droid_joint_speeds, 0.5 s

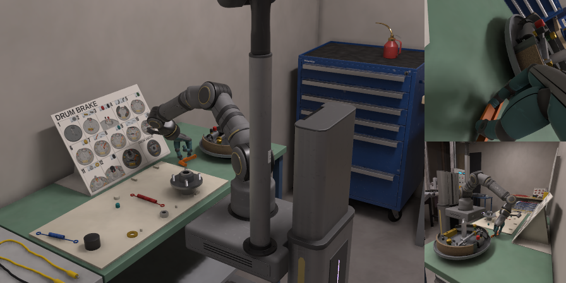R joints 31 54 24 71 -59 76 109, 512 -238 875, -14 3 -99, -20 -98 -1, 11, tips 13 22 105, 13 54 106, 6 37 53. Torso joints 547. Base. Camera -655 1144 1689, 55 -74 -38, -81 -59 -3

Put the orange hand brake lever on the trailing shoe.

[0.19, -0.30, 0.08, 0.57, -0.32, -0.54, -0.25, 1.00, 0.000, 0.000, 0.000, 0.000, 0.000, 0.000, 0.000, 0.000, 0.000, 0.002, 0.000, 0.000, 0.000]
